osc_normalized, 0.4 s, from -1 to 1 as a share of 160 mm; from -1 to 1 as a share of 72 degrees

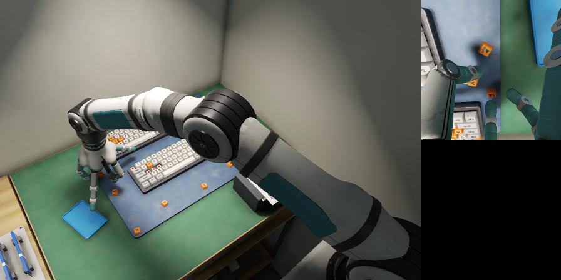R 729 224 47, 2 2 -100, 86 51 2, 50, tips 0 -33 147, 111 -36 130, 19 26 147, -20 27 147, -113 -36 129. Base. Camera 107 382 895, 48 -45 -75, -63 -77 5

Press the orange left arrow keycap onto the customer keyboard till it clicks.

[0.162, -0.050, 0.137, -0.002, 0.002, -0.078, 0.62, 0.000, 0.047, 0.000, 0.000, 0.000, 0.000, -0.036, -0.048, 0.001, 0.039, -0.053, 0.000, 0.000, 0.000, 0.000, 0.000, 0.000, 0.000]
